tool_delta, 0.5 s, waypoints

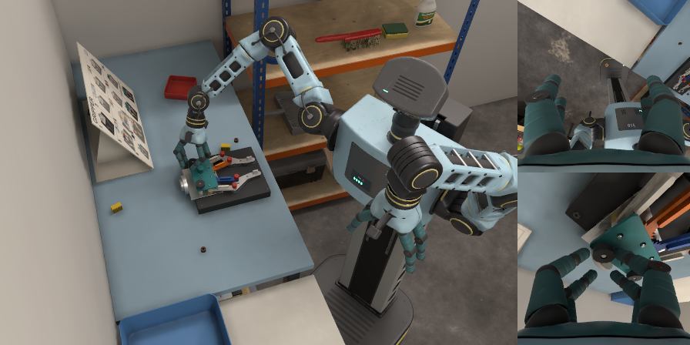R -192 1284 1131, -14 91 -40, 94 0 -35, 31, tips 19 -26 130, 19 21 129, -19 17 129, -19 -18 131. L 260 843 555, 0 100 0, -74 0 67, 112, tips 19 66 131, 19 -66 131, -19 -66 131, -19 66 131. Base. Camera 1375, 2 76 65, 100 -2 0

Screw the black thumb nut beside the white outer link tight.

R500500504497499494514t500501501i500515503m500510502r500491500 L501501500500500500500 B500500500
